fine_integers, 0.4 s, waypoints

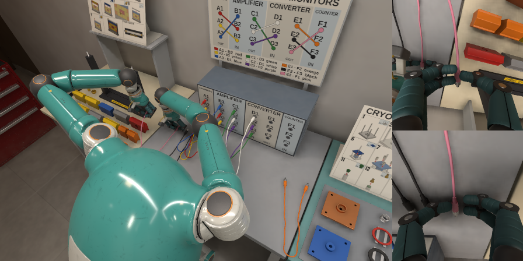R 456 246 2, 12 -6 -99, 1 100 -6, 18, tips 0 -18 129, 12 17 130, -12 17 131. L 382 355 113, 12 2 -99, -20 98 -1, 4, tips 0 11 129, 12 -9 130, -12 -10 131. Base. Camera -116 -351 868, 52 43 -74, 55 -83 -10
45596,24629,204,101,30180,-864,1809,0,-1821,12926,1152,1702,13042,-1151,1694,13062,38245,35527,11295,-2993,30048,86,367,0,1145,12914,1151,-866,13028,-1152,-999,13079,0,0,0

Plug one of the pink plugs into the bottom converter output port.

45635,24498,-88,-166,30220,10,1077,0,-1743,12951,1151,926,13021,-1151,879,13066,38280,35479,11302,-2992,30050,91,0,0,-3,12221,1152,103,12488,-1151,88,12498,6,-25,-1
